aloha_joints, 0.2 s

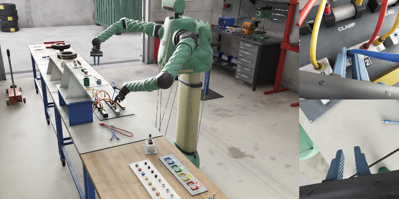R joints 99 77 -112 117 96 -60 -32, 654 -412 1097, 12 31 -94, 93 -36 0, 21. L joints 68 41 -108 117 17 -49 72, 660 38 876, 54 -37 -76, -56 -83 0, 12. Torso joints 848. Base. Camera 1396 2229 1866, -41 -83 -38, -90 43 2
[1.182, 0.722, -1.887, 2.042, 0.294, -0.859, 1.251, 0.11, 1.730, 1.340, -1.955, 2.045, 1.670, -1.055, -0.556, 0.19, 0.848, 0.000, 0.000, 0.000]

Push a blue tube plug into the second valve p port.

[1.174, 0.706, -1.896, 2.011, 0.312, -0.848, 1.242, 0.00, 1.729, 1.335, -1.954, 2.038, 1.675, -1.057, -0.559, 0.19, 0.847, 0.000, 0.000, 0.000]
